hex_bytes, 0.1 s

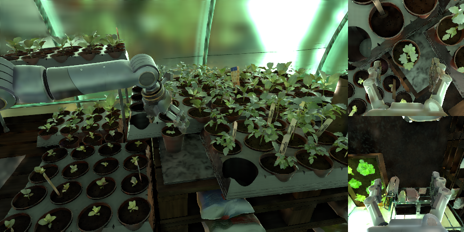R 114 269 -226, 0 100 0, -14 0 99, 104. L -30 337 611, 22 90 39, 88 -1 -48, 104. Camera 1268, -2 45 89, 100 4 0

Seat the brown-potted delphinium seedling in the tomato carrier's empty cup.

7FF8018008008008000008038028AA800800800003
